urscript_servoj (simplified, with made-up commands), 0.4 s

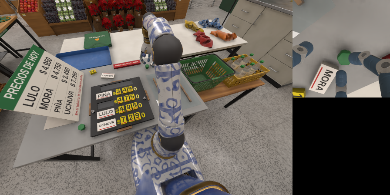R joints 4 31 -5 71 3 77 -35, 589 -66 75, 3 1 -100, 90 43 3, 48, tips 0 -54 147, 18 11 147, -18 10 147. Torso joints 372. Base. Camera 7 130 533, 52 -17 -84, -30 -95 0
servoj([0.0702, 0.5348, -0.0938, 1.2322, 0.0586, 1.3521, -0.6108])
rq_move(168)
set_thumb([0.000, -0.054, 0.147])
set_index([0.018, 0.011, 0.147])
set_middle([-0.018, 0.010, 0.147])
set_torso([0.372])
set_base([0.000, 0.000, 0.0000])

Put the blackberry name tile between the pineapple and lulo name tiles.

servoj([0.1953, 0.8257, -0.0884, 0.8023, 0.0730, 1.4881, -0.7570])
rq_move(169)
set_base([0.000, 0.000, -0.0001])
